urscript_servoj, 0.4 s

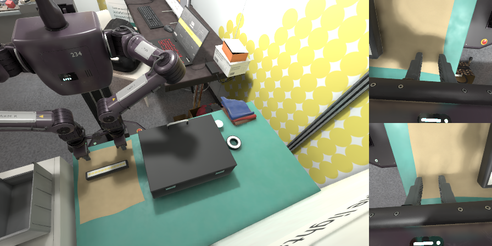R joints 99 23 -119 120 -66 -5 94, 340 -86 20, 0 -5 -100, 100 -1 0, 28. L joints 102 25 -123 121 -60 -5 92, 343 85 20, 0 -1 -100, -100 0 0, 28. Torso joints 679. Base. Camera 846 170 848, -52 25 -82, 37 93 6
servoj([1.7262, 0.3976, -2.0847, 2.0930, -1.1603, -0.0930, 1.6469]) # right
rq_move(190) # right
servoj([1.7747, 0.4286, -2.1419, 2.1172, -1.0550, -0.0882, 1.6107]) # left
rq_move(189) # left
set_torso([0.679])
set_base([0.000, 0.000, 0.0000])

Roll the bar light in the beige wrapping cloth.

servoj([1.7154, 0.3931, -2.0905, 2.0842, -1.1542, -0.1026, 1.6427]) # right
rq_move(201) # right
servoj([1.7699, 0.4273, -2.1445, 2.1134, -1.0525, -0.0919, 1.6078]) # left
rq_move(201) # left
set_base([0.000, 0.000, -0.0003])
